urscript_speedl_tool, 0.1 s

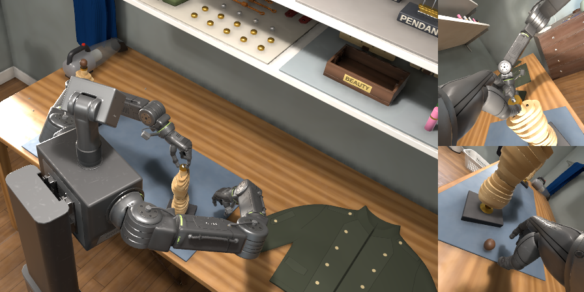R 175 1491 1205, 0 100 0, -67 0 74, 28, tips 13 11 104, 12 67 105, 5 36 63, -8 34 56, -18 33 50. L 23 1294 1222, 17 93 -32, -92 26 30, 10, tips 13 -24 104, 13 -55 105, 6 -37 57, -8 -35 51, -18 -34 46. Base. Camera 1596, 8 70 71, 99 -11 0

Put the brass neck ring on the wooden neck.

speedl(in_tool([0.000, 0.000, 0.000, 0.00, 0.00, 0.00]), a=5) # right
rq_move(166) # right
set_thumb([0.000, 0.000, 0.000]) # right
set_index([0.000, 0.000, 0.000]) # right
set_middle([0.000, 0.000, 0.000]) # right
set_ring([0.000, 0.000, 0.000]) # right
set_little([0.000, 0.000, 0.000]) # right
speedl(in_tool([-0.003, 0.005, 0.004, 0.00, 0.00, 0.00]), a=5) # left
rq_move(255) # left
set_thumb([0.002, 0.020, 0.003]) # left
set_index([0.000, -0.021, 0.005]) # left
set_middle([0.000, 0.000, 0.000]) # left
set_ring([0.000, 0.000, 0.000]) # left
set_little([0.000, 0.000, 0.000]) # left
set_base([0.000, 0.000, 0.00])
